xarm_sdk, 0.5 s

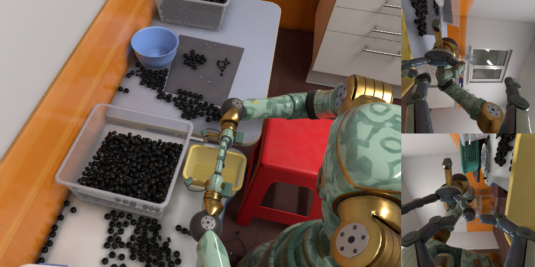R 332 -54 842, 0 100 0, 1 0 -100, 24, tips 0 -18 84, 0 17 85. L 331 -47 890, 0 -99 10, 1 10 99, 83, tips 0 49 97, 0 -50 97. Camera 290 451 1604, 11 -60 -79, -97 -22 3
right.set_servo_cartesian([332.4, -53.9, 842.1, -90.0, -0.4, 0.0])
right.set_gripper_position(246)
right.move_thumb(0.0, -17.8, 84.0)
right.move_index(0.0, 17.2, 84.6)
left.set_servo_cartesian([331.5, -46.9, 890.1, 84.2, 0.3, 0.1])
left.set_gripper_position(850)
left.move_thumb(0.0, 49.5, 96.6)
left.move_index(0.0, -49.7, 96.8)

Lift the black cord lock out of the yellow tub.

right.set_servo_cartesian([332.2, -33.0, 841.0, -89.9, -0.4, 0.0])
right.move_index(0.0, 17.3, 84.5)
left.move_thumb(0.0, 49.6, 96.6)
left.move_index(0.0, -48.9, 97.3)
